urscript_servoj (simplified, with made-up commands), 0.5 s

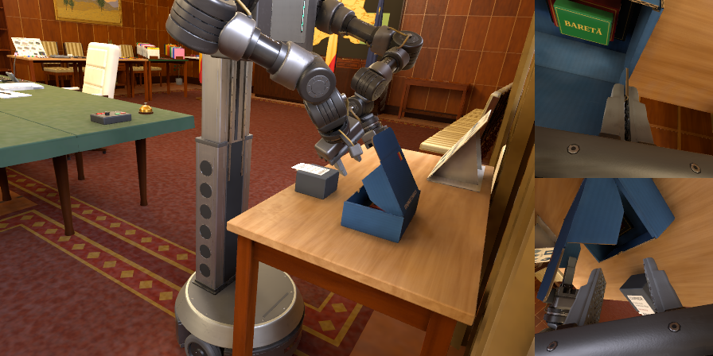R joints 67 56 -97 106 -34 7 -23, 472 -214 202, 11 67 -74, -36 -66 -66, 42. L joints 74 4 -118 101 -75 -58 18, 499 72 143, 61 2 -79, -6 100 -2, 2. Torso joints 898. Base. Camera 771 -1060 469, -51 79 -35, 83 56 7
right: servoj([1.1703, 0.9769, -1.6880, 1.8498, -0.5855, 0.1136, -0.4049])
right: rq_move(157)
left: servoj([1.2878, 0.0650, -2.0576, 1.7693, -1.3051, -1.0185, 0.3071])
left: rq_move(250)
set_torso([0.898])
set_base([0.000, 0.000, 0.0000])

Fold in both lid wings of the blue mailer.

right: servoj([0.8974, 0.8416, -1.4572, 1.3342, -0.4134, 0.9896, -0.0622])
left: servoj([1.2867, 0.0670, -2.0593, 1.7732, -1.3010, -1.0266, 0.3091])
left: rq_move(254)
set_base([0.000, 0.000, -0.0003])
